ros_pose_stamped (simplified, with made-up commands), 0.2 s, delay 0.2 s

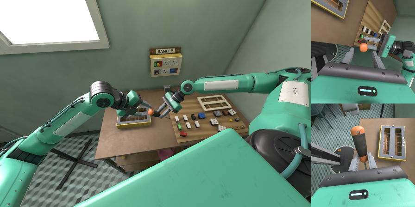R 428 -196 234, 0 70 -71, 100 -1 0, 27. L 428 -110 314, 0 -65 -76, 0 -76 65, 56. Base. Head -24 49. Camera 127 -34 715, 60 -27 -75, -41 -91 0
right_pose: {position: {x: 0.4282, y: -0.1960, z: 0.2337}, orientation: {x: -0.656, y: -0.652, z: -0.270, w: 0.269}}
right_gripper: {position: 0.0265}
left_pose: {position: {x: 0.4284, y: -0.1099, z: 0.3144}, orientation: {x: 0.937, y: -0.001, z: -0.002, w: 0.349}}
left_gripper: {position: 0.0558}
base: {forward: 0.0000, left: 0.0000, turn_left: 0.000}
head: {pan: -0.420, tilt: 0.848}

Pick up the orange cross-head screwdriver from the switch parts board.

right_pose: {position: {x: 0.4284, y: -0.1963, z: 0.2326}, orientation: {x: -0.656, y: -0.650, z: -0.272, w: 0.270}}
right_gripper: {position: 0.0000}
left_pose: {position: {x: 0.4280, y: -0.1171, z: 0.3065}, orientation: {x: 0.937, y: -0.001, z: -0.001, w: 0.350}}
head: {pan: -0.418, tilt: 0.849}
